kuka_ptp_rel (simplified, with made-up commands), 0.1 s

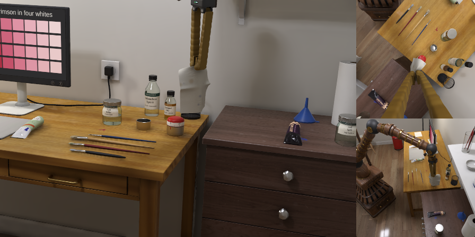R joints -20 37 71 5 67 14, 974 367 265, 4 9 -99, -8 99 9, 1. Camera 124 -919 490, 50 82 -26, 86 -51 5

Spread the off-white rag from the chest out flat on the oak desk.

PTP_REL {A1 -0.83, A2 -0.58, A3 1.09, A4 0.24, A5 -1.06, A6 4.32}
GRIP(0.0)
